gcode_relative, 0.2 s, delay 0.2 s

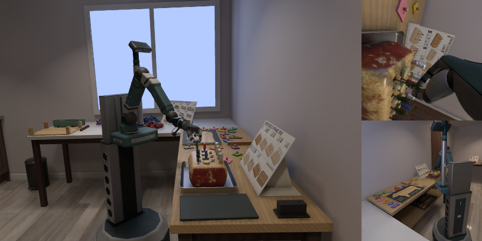R 674 24 180, 72 -51 -47, 59 81 0, 3, tips 16 34 124, 16 59 126, 6 45 65. Base. Camera 1600 -1006 559, -70 69 -19, 71 71 -3

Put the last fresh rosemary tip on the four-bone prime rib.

G91 G1 X1.1 Y-1.2 Z-5.0 A0.0 B0.0 C0.0 S0.0
M100 (thumb) 1.4 -1.5 1.3
